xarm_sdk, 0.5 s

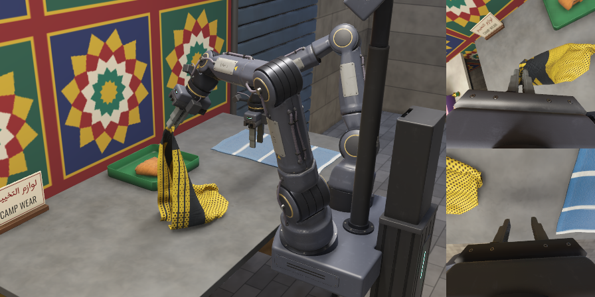R 432 -196 971, 0 0 -100, 4 -100 0, 45. L 493 193 1144, 53 20 -82, -37 -82 -44, 7. Base. Camera -469 1388 1714, 51 -77 -39, -83 -55 1
right.set_servo_cartesian([431.7, -195.9, 970.7, 179.8, 0.0, 2.5])
right.set_gripper_position(345)
left.set_servo_cartesian([492.9, 193.4, 1144.2, -152.1, -21.4, -35.2])
left.set_gripper_position(55)
base.move(0.0, 0.0, 0.0)

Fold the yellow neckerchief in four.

right.set_servo_cartesian([440.4, -91.1, 960.0, 179.7, 0.1, 0.5])
left.set_servo_cartesian([476.2, 312.7, 1057.5, -158.0, -14.8, -32.7])
left.set_gripper_position(34)
base.move(0.0, 0.1, 0.0)
